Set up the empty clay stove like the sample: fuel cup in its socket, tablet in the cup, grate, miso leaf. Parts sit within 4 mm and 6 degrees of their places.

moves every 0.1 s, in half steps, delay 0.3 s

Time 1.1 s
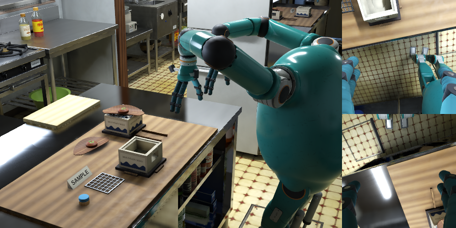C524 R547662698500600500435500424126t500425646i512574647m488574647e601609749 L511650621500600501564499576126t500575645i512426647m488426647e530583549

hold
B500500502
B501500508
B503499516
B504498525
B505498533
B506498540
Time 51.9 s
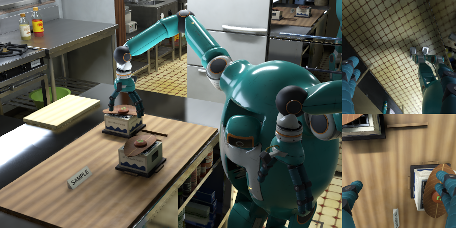C524 R450675665500600500589500455122t500429645i512569647m488569646e511592699 L563650476499600500447499585126t500575645i512426647m488426647e638582471

done
